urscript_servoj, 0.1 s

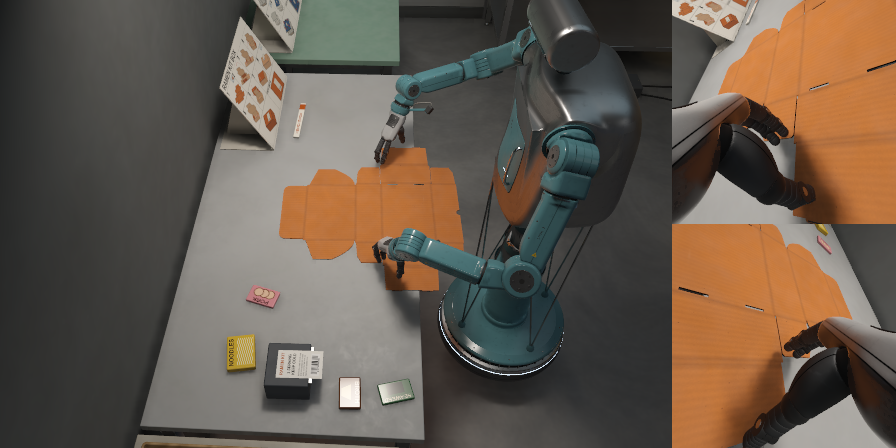R joints 24 44 -33 97 61 -61 -28, 449 -247 39, -4 -6 -100, 61 79 -7, 96, tips 15 -12 123, 21 106 124, 3 109 125. L joints 20 34 -19 95 57 -70 -36, 453 242 41, -4 5 -100, -59 80 6, 65, tips 15 -7 125, 21 -88 125, 3 -87 126. Torso joints 367. Base. Camera 519 1333 1485, 5 -65 -76, -100 -6 -2
servoj([0.4242, 0.7615, -0.5693, 1.6846, 1.0705, -1.0630, -0.4969]) # right
rq_move(0) # right
set_thumb([0.015, -0.012, 0.123]) # right
set_index([0.021, 0.106, 0.124]) # right
set_middle([0.003, 0.109, 0.125]) # right
servoj([0.3411, 0.5965, -0.3398, 1.6642, 0.9862, -1.2227, -0.6362]) # left
rq_move(82) # left
set_thumb([0.015, -0.007, 0.125]) # left
set_index([0.021, -0.088, 0.125]) # left
set_middle([0.003, -0.087, 0.126]) # left
set_torso([0.367])
set_base([0.000, 0.000, 0.0000])

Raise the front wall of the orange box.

servoj([0.4549, 0.6774, -0.6207, 1.7184, 0.9998, -1.0845, -0.4363]) # right
set_middle([0.004, 0.107, 0.125]) # right
servoj([0.2023, 0.6360, -0.2996, 1.8380, 1.0799, -1.1761, -0.6855]) # left
rq_move(85) # left
set_thumb([0.015, -0.007, 0.124]) # left
set_index([0.022, -0.086, 0.125]) # left
set_middle([0.004, -0.086, 0.125]) # left
